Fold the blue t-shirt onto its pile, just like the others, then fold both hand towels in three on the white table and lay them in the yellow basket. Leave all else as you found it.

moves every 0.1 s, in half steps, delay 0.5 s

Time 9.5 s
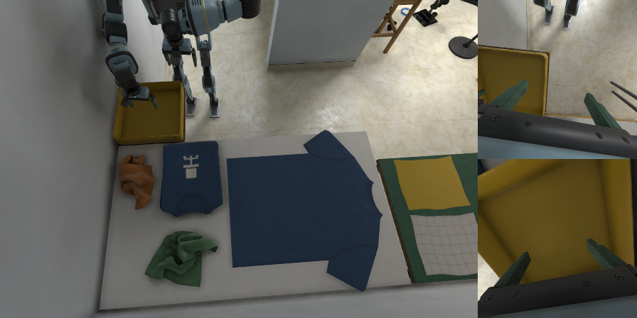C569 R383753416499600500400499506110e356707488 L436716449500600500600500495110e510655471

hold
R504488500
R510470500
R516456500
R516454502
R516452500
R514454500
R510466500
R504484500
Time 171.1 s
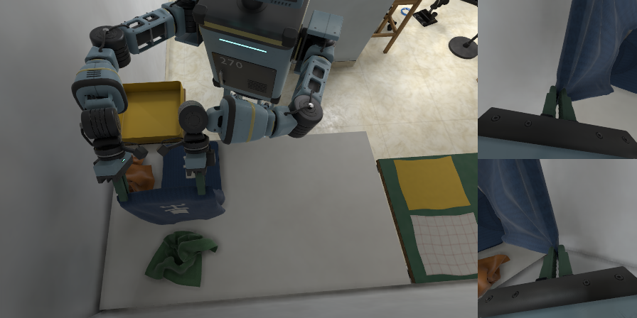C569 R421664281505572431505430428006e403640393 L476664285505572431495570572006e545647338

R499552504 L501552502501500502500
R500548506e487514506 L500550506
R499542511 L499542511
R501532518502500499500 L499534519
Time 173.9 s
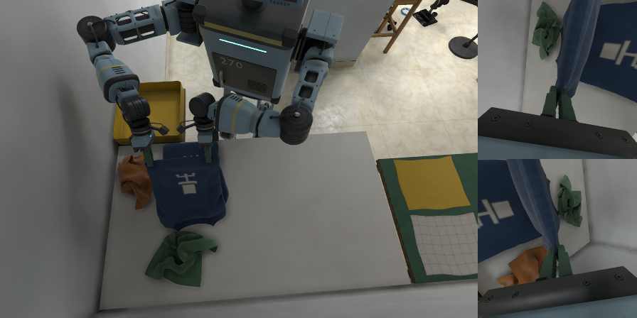C569 R418710325504578438506438422006e376654425 L473710328504578437495563578006e542656338

hold
hold
hold
hold
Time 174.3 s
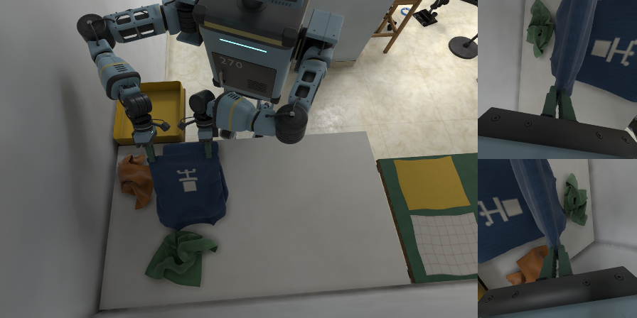C569 R417713329504578438505438422006e375656427 L473713333505579439494562579006e541658339

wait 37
R500506508502500501500 L500504508
R498512517504500501500 L498512517502500499500
R495520526504500501500 L497520526504500501500
R494524531504500501500 L496526532504500501500e487502506
R495528535506500500500 L497528534504500501500e481490507
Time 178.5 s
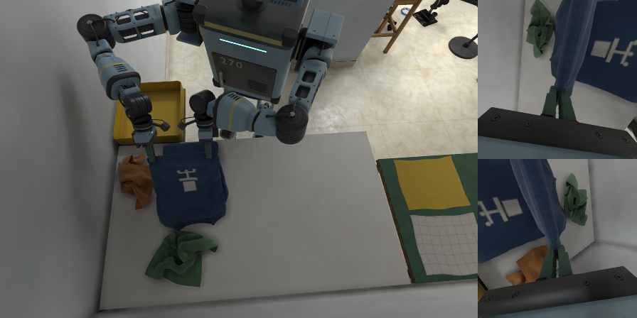C569 R417713329504578438505438422006e375656427 L473713333504579439494561579006e541658338

R495528533506500500500 L496526532504500501500e483496507
R496532532506498500500 L496530532506500500500
R496530532504498501500 L496530532506500500500
R496530532506500500500 L498532532506500500500
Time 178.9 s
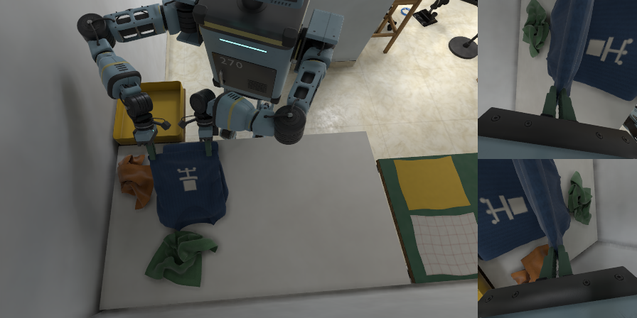C569 R417716333504580440506440420006e374656429 L472716337504580440494560580006e540660339

R496530530506500500500 L496530532506500500500
R496532530506500500500 L496530530506500500500
R498532530506500500500e497504513 L497532528506500500500
R497530528506500500500e498502509 L497532528506500500500
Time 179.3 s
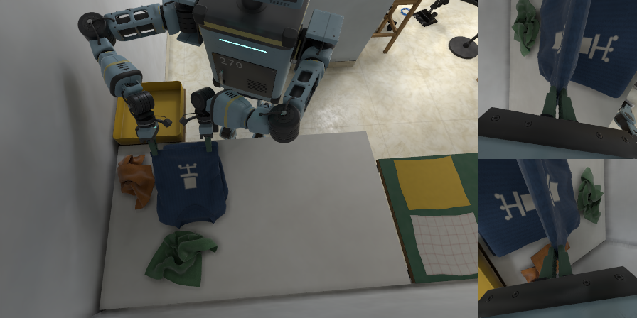C569 R416722340504583444506444418006e373658433 L471722344503582443494557582006e536660340

R497532528506500500500 L498532530506500500500
R497536528506500500500 L498536530506498500500
R497532526504500501500 L497532526506498500500
R497534526506500500500 L499534525507500502500
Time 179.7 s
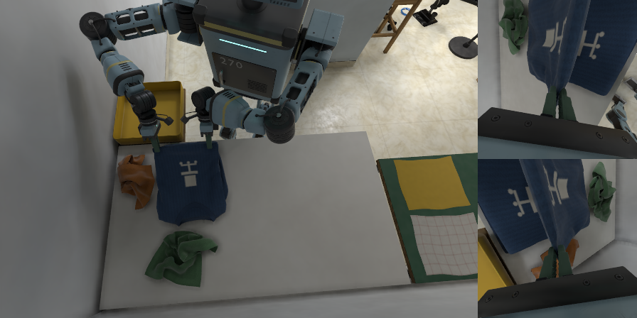C569 R415730347504585448506448415006e372661437 L471730351503585447495553585006e533666342

R499536527506500500500 L499536525507500502500
R499536525506500500500 L499536525506500500500
R498536523506500500500 L498536523506500500500
R497530519506500500500 L497530519
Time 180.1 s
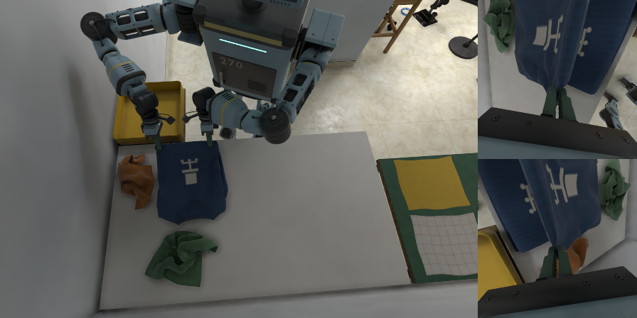C569 R414737353503587451506451413006e371663439 L470737357503587451494549587006e531671344

R497522513504500501500 L500522515504500501500
L500510508
R501504502
hold
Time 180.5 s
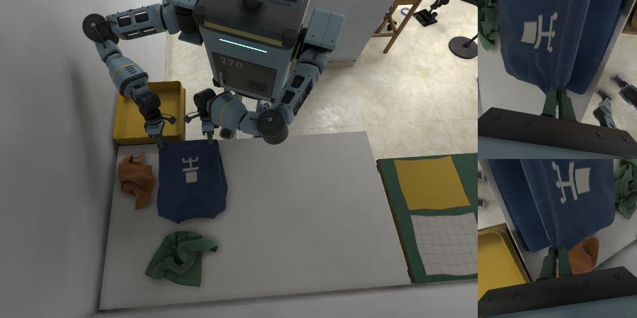C569 R414745358503589455506455411006e371666440 L470745362503589455494545589006e530676346

R501500502
hold
hold
hold
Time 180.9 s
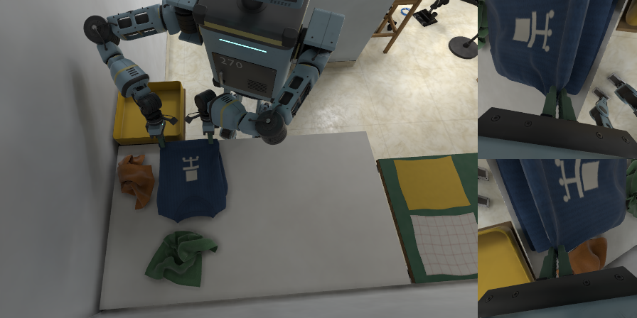C569 R414748360503590456506456410006e371667441 L469748364502590456494544590006e529678346

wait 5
L500500500
hold
hold
R499502504 L499504504
R499506511 L498508509
R498512517 L498512515499500498500
R497516519498500501500 L497514518
R498520517 L498518517498498499500
R500520515498498499500 L500520515
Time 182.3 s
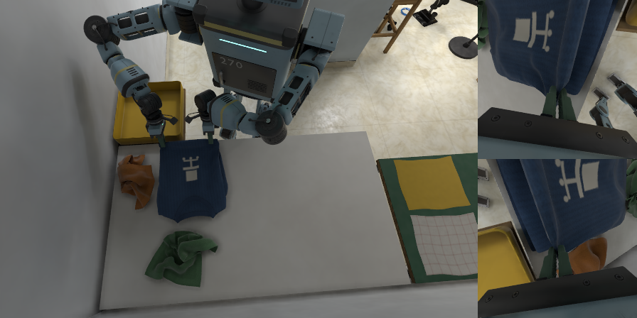C569 R414748360503590456506456410006e371667441 L469748364502590456494544590006e529678347

R499520511 L499522513498500501500
R498522509 L500522508
R502524508498500501500 L500524506
R502526506 L500524506500500500500
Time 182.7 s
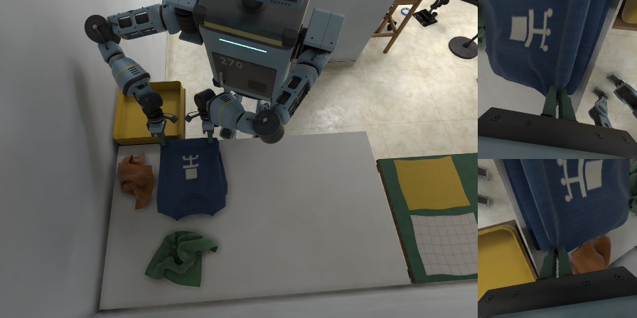C569 R413751364503590456506456411006e371668443 L469751367503590456494544589006e527680348

R501522504 L502520506498500499500
R501514502500500500500 L501516502
R500508500 L502510499500500500500
Re499496496
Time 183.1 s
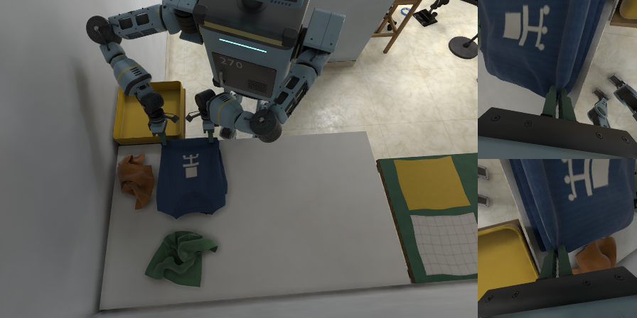C569 R414756366503589454507454411006e371670445 L469756369503589454494546589006e525683351

R500504500
hold
R500502500500500500524 L501504498500500500523
R500496500 L501500498
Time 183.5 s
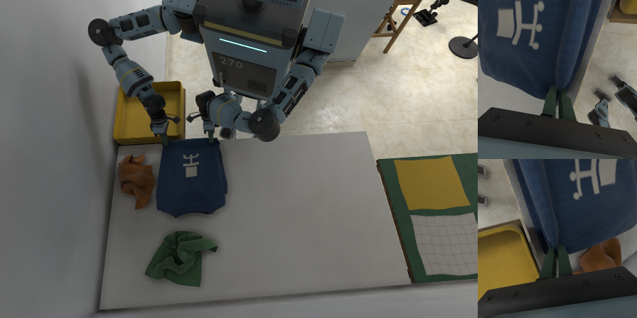C569 R414759366503588453507453412006e371672445 L469759370504588453494547588007e524685352

R499490498 L501494498
hold
R500496500 L500496500
hold
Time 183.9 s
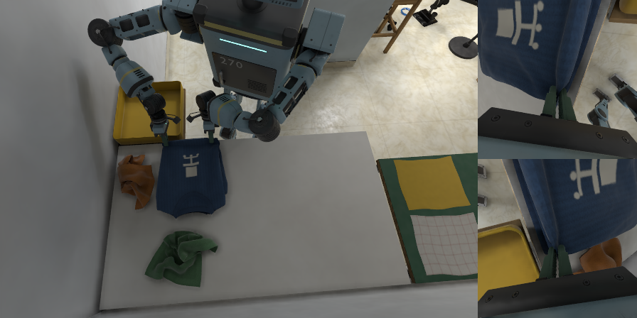C569 R414759366503588453506453412016e371672444 L469759370503588453494547588011e524685352

hold
hold
R499492504504500499500 L501490504504500499500
R499480511506500500500 L501478510508500500500
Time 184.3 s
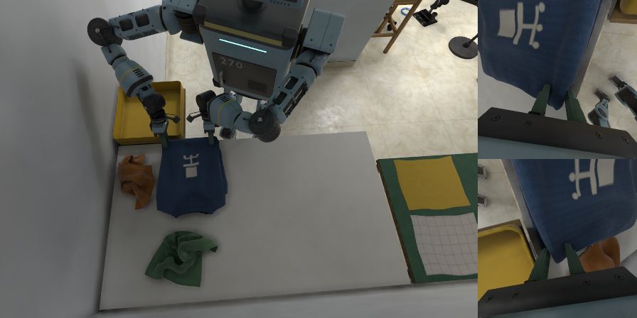C569 R414758366503588453507453412030e371671445 L469758370503588453494547588030e525685352

R500468515511500501500 L500466515511500501500
R500460516515500500500 L498458517515500502500
R499456511517500502500 L500454515517500502500
R502454506517500502500 L502454508519500501500
R505454503519500501500 L505454503519500501500
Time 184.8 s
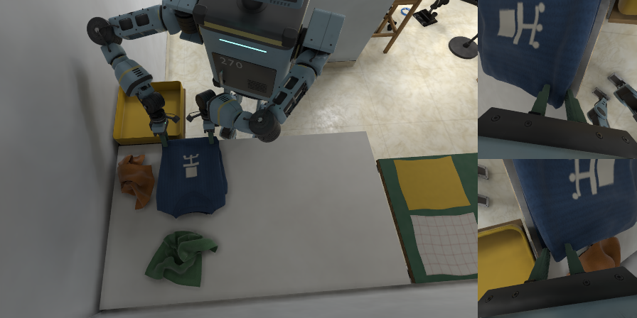C569 R413757367503589455506455411030e371671445 L469757371504589455494546589030e525684351

R507454502521500502500e505470472 L506454500519500501500
R510454497521500502500e506468463 L510454499521500500500
R512454492519500501500 L511454495521498500500
R510464493517500502500 L510464493517500502500
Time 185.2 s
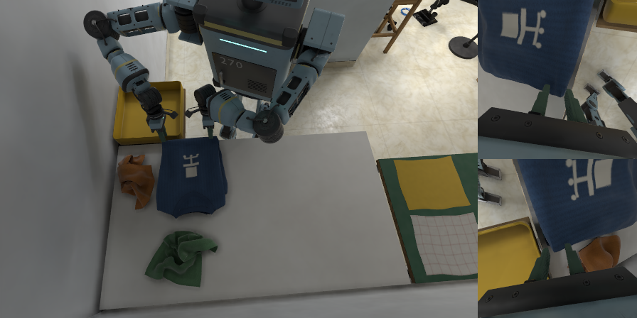C569 R413748370503593464507464407030e370666446 L469748374502594465494535593030e527681349

R509472493513500501500 L508472492511500501500
R505486496 L505486495
L502496499502500499500
hold
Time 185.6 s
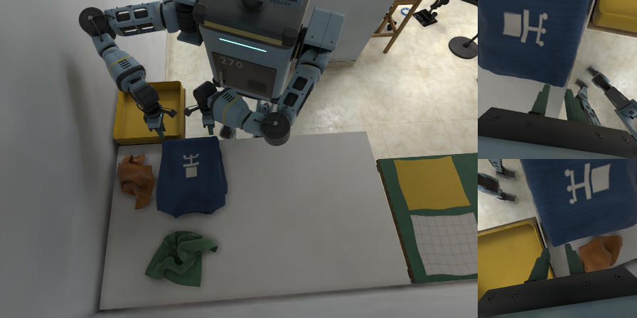C569 R415738370502598479507479403030e371660441 L471737374502598479493521598030e533677344

hold
R503496487499506498512 L503496487499496502512
R507490473496514495500 L507492471497492505500
R511484456493524491500 L511486456498490509500
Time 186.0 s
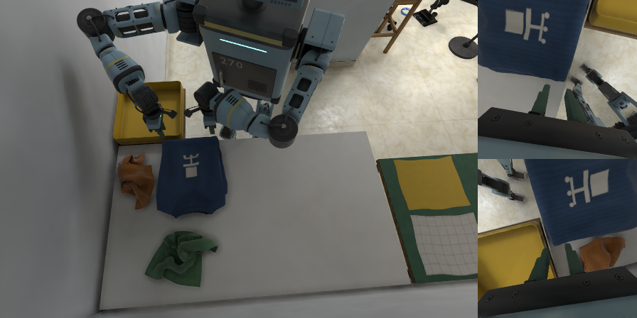C569 R417733369501599486507486401030e372657436 L472733373501599486493514599030e538675341

R512482445493530490500 L514482446497486511500
R513480440493532490500 L515478442495484512500
R513478440492530488500 L514478440495484512500
R513476440490530488500 L514478440495484514500
R513478440490532488500e514490467 L514480440495484514500
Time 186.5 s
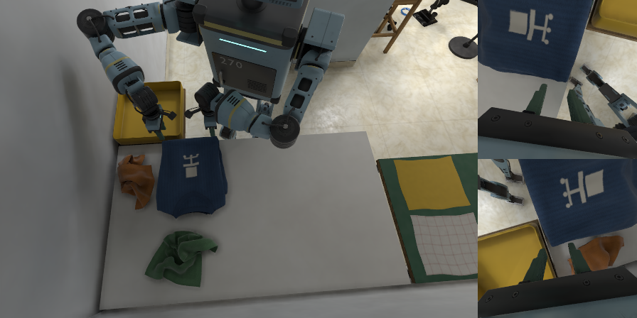C569 R417732366502599485502485401042e373657434 L473732370500599485490515598042e540675340

R512478439490532488500 L514478440495484512500
R512478439490532488500 L516478439497484511500
R512478439493532490500 L514478440497484513500
R513478440493532490500 L515480442495484514500
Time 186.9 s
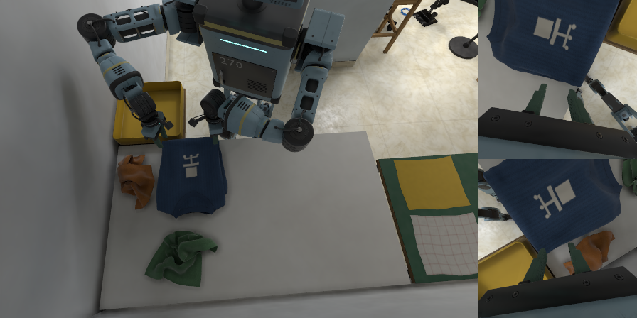C569 R420727354506597478478480404042e375656428 L476727358493598482478516596042e550672336

R513478440490530488500 L517480441495484512500
R511478441490530488500 L514478440495484512500
R510476439490532488500 L514478440495484512500
R512476439490532488500 L514478440495486512500
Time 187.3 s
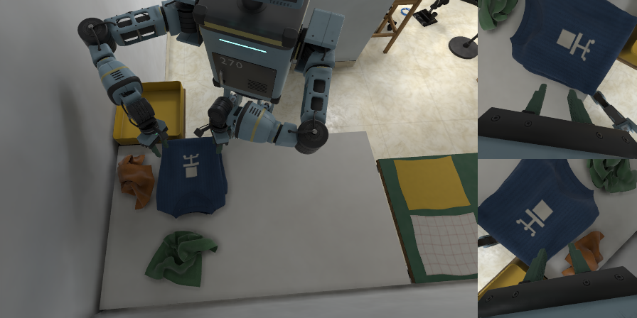C569 R423722341509595470454477414042e378655421 L479722345486597478465516592042e560671334

R512478439490532488500e526492466 L516478439496486514500
R511478441493532490500 L516478439496484514500
R511476441493530490500 L516478439496484514500
R511480441490530488500 L514480440497484511500
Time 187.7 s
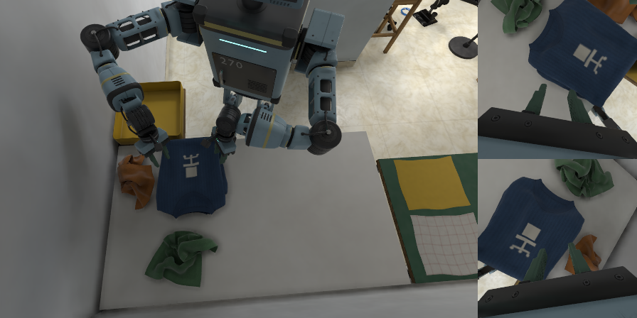C569 R425718328509592462434477428042e381655414 L483718332480594473453515587042e569670333

R510478439490532488500 L514478440495484512500
R510476439490532488500 L514476440495484512500
R511478441490532488500 L516476439495484514500
R509478442491532490500e538494465 L516478439496484514500
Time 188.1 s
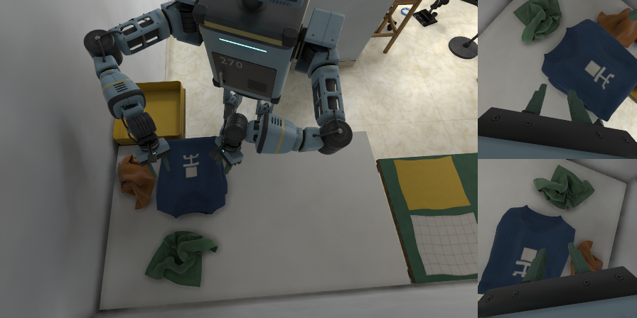C569 R428712314507589455417480448042e387654406 L486713319474591467442513581042e577668333

R511478441493530490500e542492464 L517480441495484512500
R510476439490530488500e546494462 L516476439495484512500e515490500
R509478442490532488500 L516476439496484514500
R507476444491532490500 L517476441495486514500
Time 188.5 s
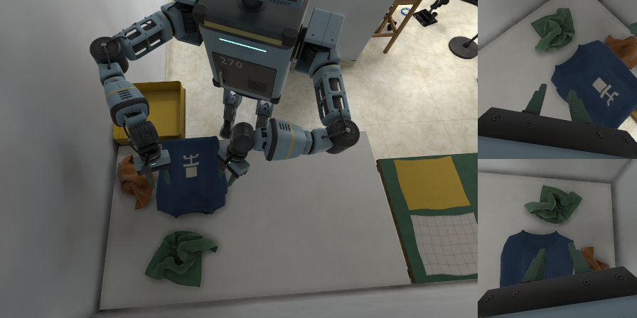C569 R430708301503585448406485470042e394654399 L489708306471587461432509573042e582668334

R508484454493524491500 L514484453496488509500
R507488465494516493500 L509488466498492507500
R502492483497510497500 L503492482
L501496496498498501500
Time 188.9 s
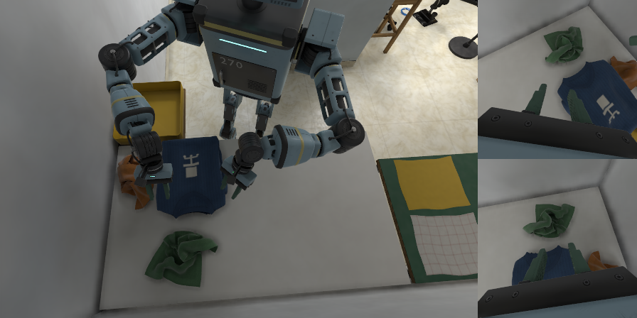C569 R432703289498582443400493494042e403653391 L493703293468583455423505564042e585667334

hold
hold
B501500500
B509498503
